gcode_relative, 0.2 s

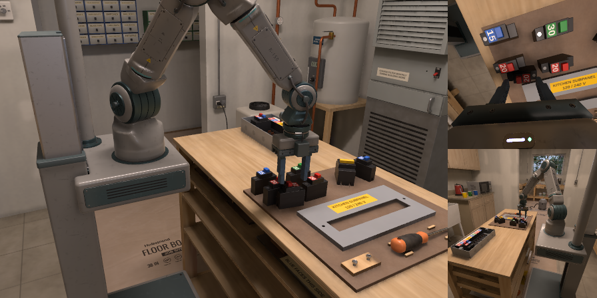R 401 -289 98, 0 0 -100, 99 -15 0, 56. Base. Camera -120 -970 521, 39 84 -38, 91 -42 0

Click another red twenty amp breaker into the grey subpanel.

G91 G1 X0.5 Y0.6 Z-17.2 A0.0 B0.0 C-0.2 S56.2
